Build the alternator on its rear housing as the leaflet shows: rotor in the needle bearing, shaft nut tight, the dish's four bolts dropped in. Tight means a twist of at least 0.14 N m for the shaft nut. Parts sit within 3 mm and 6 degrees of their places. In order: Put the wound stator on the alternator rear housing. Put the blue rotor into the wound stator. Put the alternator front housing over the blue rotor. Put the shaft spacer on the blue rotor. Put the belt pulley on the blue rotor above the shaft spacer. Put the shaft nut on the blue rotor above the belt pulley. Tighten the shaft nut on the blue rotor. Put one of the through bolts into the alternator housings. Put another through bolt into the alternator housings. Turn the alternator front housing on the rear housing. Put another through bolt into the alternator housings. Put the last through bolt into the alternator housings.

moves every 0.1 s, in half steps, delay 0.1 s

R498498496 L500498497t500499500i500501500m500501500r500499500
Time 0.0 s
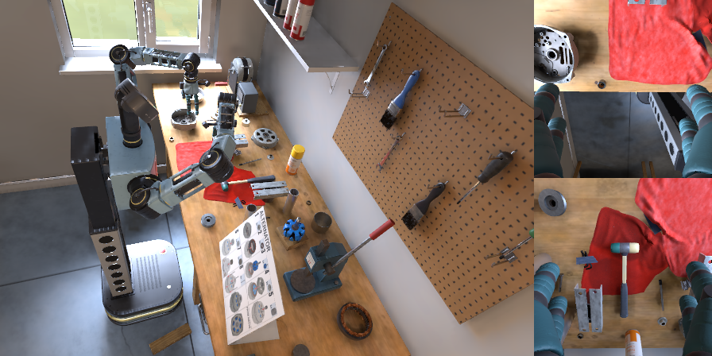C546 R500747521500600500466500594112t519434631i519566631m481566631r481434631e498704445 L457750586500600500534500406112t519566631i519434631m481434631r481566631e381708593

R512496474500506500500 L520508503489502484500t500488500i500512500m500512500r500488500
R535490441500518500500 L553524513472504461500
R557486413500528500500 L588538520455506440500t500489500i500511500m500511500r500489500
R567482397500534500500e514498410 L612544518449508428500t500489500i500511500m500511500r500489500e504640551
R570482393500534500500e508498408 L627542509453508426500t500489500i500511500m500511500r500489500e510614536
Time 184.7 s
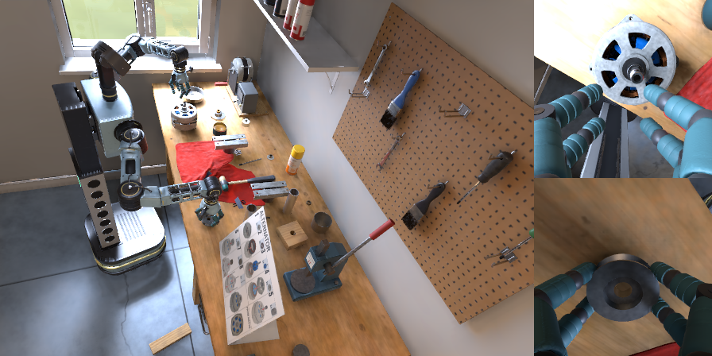C546 R496814468500600500409500542047t519469630i519532631m481532631r481467631e423760446 L435766634501600502581501441036t519526631i519474631m481474631r481525631e371731672

R489426540498490499500 L424546565500474500500
R484434573500482500500 L449552544
R479446602500476500500 L472532524
R474456622500470500500
R472460630502468501500e555494517
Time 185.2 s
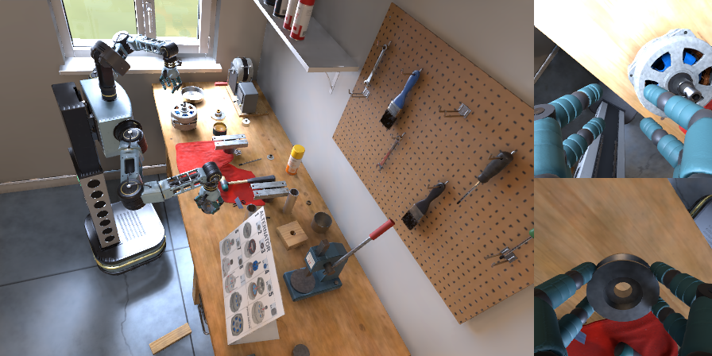C546 R494801478500600499406501534047t519469630i519532631m481532631r481467631e425759447 L422771645501600502589500454036t519526631i519474631m481474631r481525631e356736678

R470462634502468501500e564494522
R469462635502468501500e572490528 L497500500500498500500
R468462637502468501500e579486536
R468460637502466501500
R468460637502466501500
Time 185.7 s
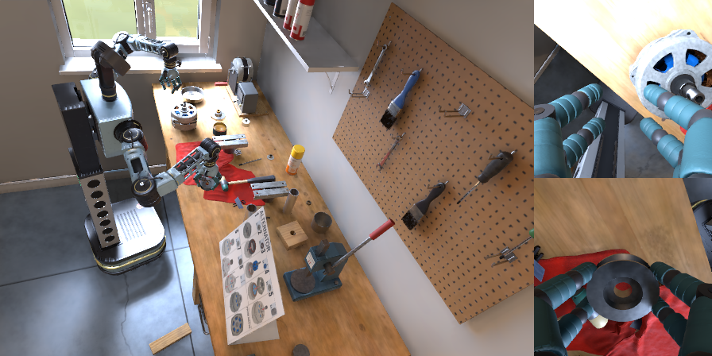C546 R489793505500600499401501513047t519469630i519532631m481532631r481467631e438757451 L422771645501600502589501455036t519526631i519474631m481474631r481525631e356736678

R469462635502466501500
R469462635502468501500
R469462635502468501500
R468462637502468501500e586466594
R468462637502466501500e580464605
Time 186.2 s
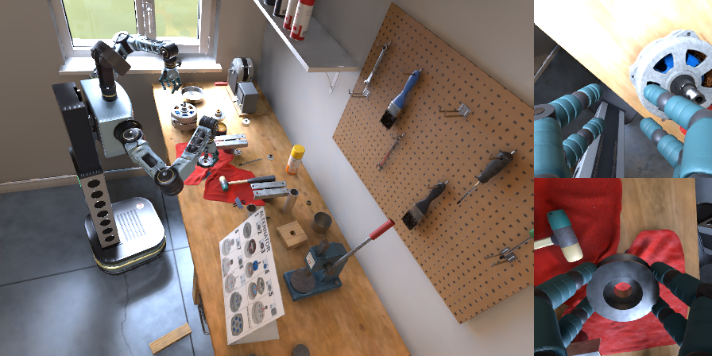C546 R483786533500600499401500489047t519469630i519532631m481532631r481467631e457752465 L422771645501600503589501455036t519526631i519474631m481474631r481525631e356736678

R468462637502466501500e571462611
R469462635503466500500e561460621
R469462635503468500500
R469462635503468500500
R469462635503468500500
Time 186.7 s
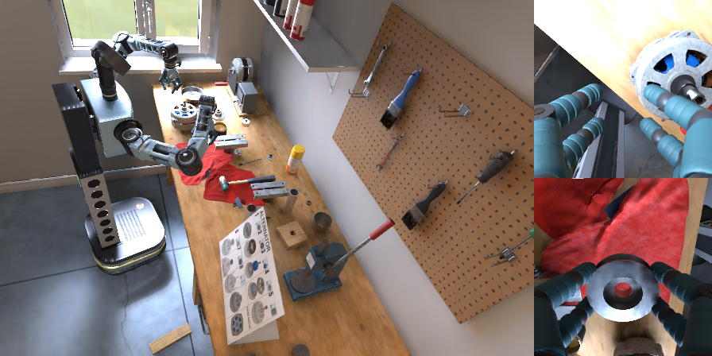C546 R478778560500600499406500466047t519469630i519532631m481532631r481467631e471744488 L422771645501600503589501455036t519526631i519474631m481474631r481525631e355736678

R469460635503468500500
R469460635503466500500t499516497m501473492e504462635
R466462636501466498500e488450633
R467462634501468498500e477450631
R469462635501468498500e466458633
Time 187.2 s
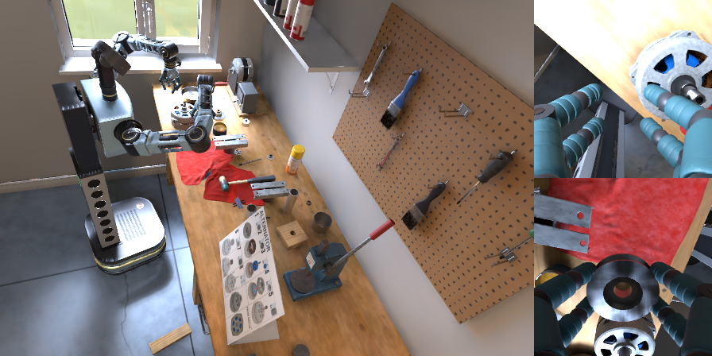C546 R472771588500600499416499445047t519469630i519532631m481532631r481467631e475737515 L422772645501600502589501455036t519526631i519474631m481474631r481525631e355736678

R470462634503468500500e456468635
R470464634503468500500e443476636
R470462634503468500500e428482639
R472464628504468498500e413486635
R477474591 L497498498
